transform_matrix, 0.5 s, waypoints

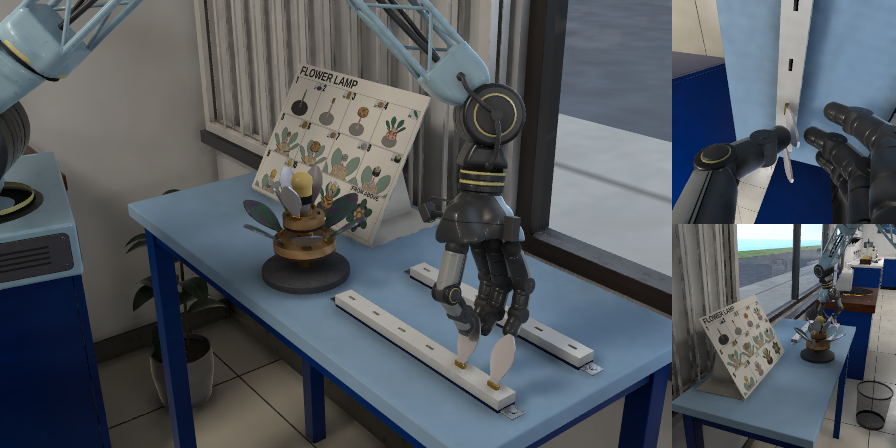R 641 -385 87, -19 -21 -96, 94 24 -24, 14, tips 0 -5 171, 30 51 178, 0 33 178, -30 51 178. Base. Camera 133 -1178 640, 34 85 -40, 92 -38 -3
matrix: -0.278 0.942 -0.191 0.641 0.948 0.236 -0.214 -0.385 -0.157 -0.240 -0.958 0.087; gripper: 0.014; thumb: 0.000 -0.005 0.171; index: 0.030 0.051 0.178; middle: 0.000 0.033 0.178; ring: -0.030 0.051 0.178
base: 0.000 0.000 0.000

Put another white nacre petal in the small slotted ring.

matrix: -0.277 0.942 -0.190 0.641 0.948 0.236 -0.214 -0.385 -0.157 -0.240 -0.958 0.087; gripper: 0.000; thumb: 0.000 -0.001 0.169; index: 0.030 0.051 0.179; middle: 0.000 0.011 0.174; ring: -0.030 0.051 0.179
